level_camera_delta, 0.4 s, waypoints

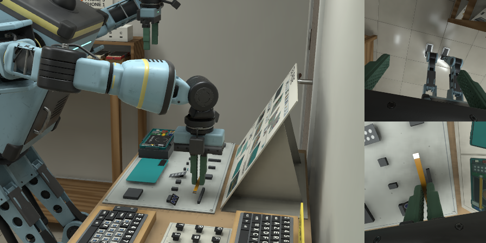R 45 512 1219, 0 100 0, 98 0 -19, 7. L -102 300 1893, 0 100 0, -17 0 -98, 110. Base. Camera 1405, 0 29 96, 100 -1 0

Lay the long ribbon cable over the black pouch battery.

R443484649500500500499 L500500500 B500500500
